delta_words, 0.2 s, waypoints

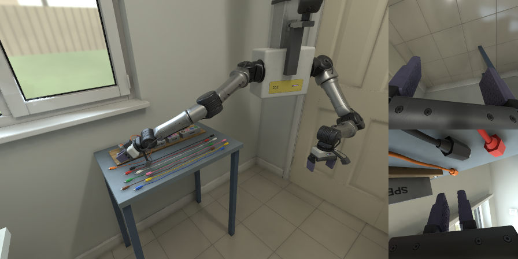R -381 510 792, -85 53 -5, 5 -1 -100, 17. L 588 605 783, 0 100 0, -99 0 -15, 94. Base. Camera 1371, -2 43 90, 100 5 0

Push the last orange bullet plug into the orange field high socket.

R right 1 down 13 away 7 ccw 4 open 13 L left 1 B500500500
